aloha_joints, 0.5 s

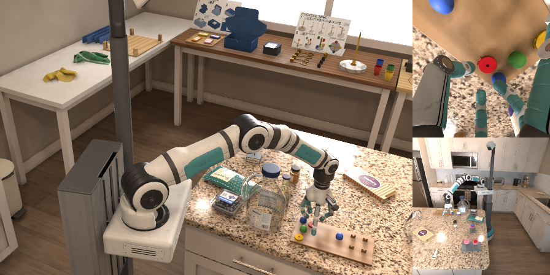R joints -35 66 59 0 55 -122, 629 399 49, 0 0 -100, -92 40 0, 41, tips 0 -28 146, 113 -37 129, 17 23 146, -17 23 146, -112 -37 129. Torso joints 845. Base. Camera 370 -980 1204, -11 84 -52, 99 16 4
[-0.610, 1.154, 1.032, 0.001, 0.951, -2.125, 0.26, 0.000, -0.028, 0.146, 0.113, -0.037, 0.129, 0.017, 0.023, 0.146, -0.017, 0.023, 0.146, -0.112, -0.037, 0.129, 0.845, 0.000, 0.000, 0.000]

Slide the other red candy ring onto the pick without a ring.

[-0.594, 1.155, 1.087, 0.001, 0.895, -2.140, 0.26, 0.000, -0.029, 0.146, 0.113, -0.037, 0.129, 0.016, 0.023, 0.146, -0.017, 0.023, 0.146, -0.112, -0.036, 0.130, 0.845, 0.000, 0.000, 0.000]
